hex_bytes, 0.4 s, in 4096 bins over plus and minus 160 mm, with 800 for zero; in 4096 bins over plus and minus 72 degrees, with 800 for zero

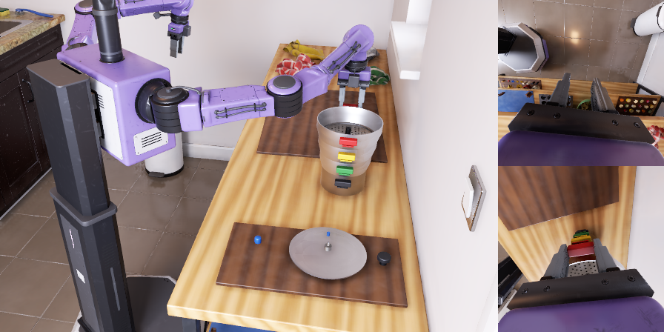R 322 647 1431, 1 100 2, 98 0 -20, 47. L -286 638 1916, -16 99 6, 29 -1 96, 40. Base. Camera 871, 0 52 85, 100 0 0

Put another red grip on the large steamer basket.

7FF80182E8008008009A6800800800800800800922800800800
